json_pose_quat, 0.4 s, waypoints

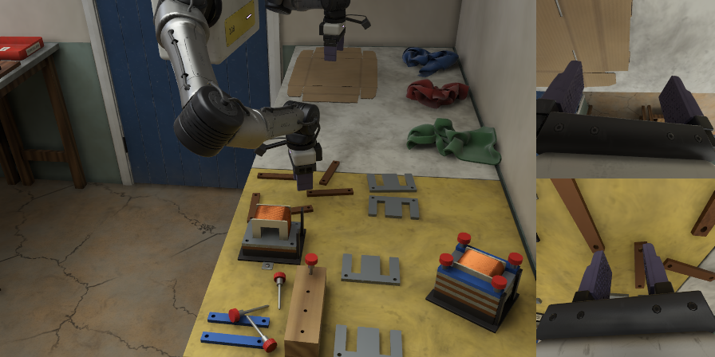R 329 -242 62, 3 1 -100, -45 89 0, 40. L 263 365 179, 0 0 -100, 0 -100 0, 94. Base. Camera 649 -1330 793, -30 79 -54, 94 33 -4
{"right": {"position": [0.329, -0.242, 0.062], "rotation": [0.016, -0.232, 0.972, 0.003], "gripper": 0.040}, "left": {"position": [0.263, 0.365, 0.179], "rotation": [0.001, -1.000, 0.000, 0.001], "gripper": 0.094}, "base": [0.000, 0.000, 0.000]}

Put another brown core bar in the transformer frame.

{"right": {"position": [0.329, -0.219, 0.050], "rotation": [0.020, -0.181, 0.983, 0.004]}, "left": {"position": [0.262, 0.364, 0.179], "rotation": [0.000, -1.000, 0.000, 0.001]}}
